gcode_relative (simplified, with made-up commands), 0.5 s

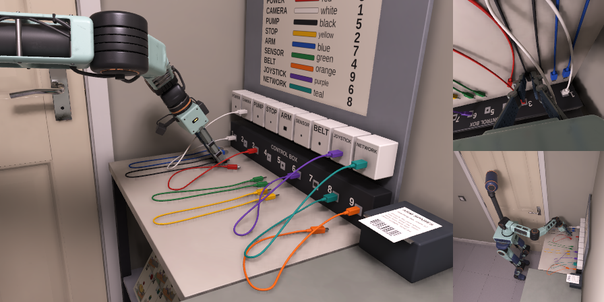R 695 205 26, 57 0 -82, 0 100 0, 15. Base. Camera 249 -744 405, 42 84 -33, 90 -44 1

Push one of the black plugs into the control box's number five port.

G91 G1 X-0.6 Y0.2 Z1.5 A0.0 B0.0 C0.2 S0.1
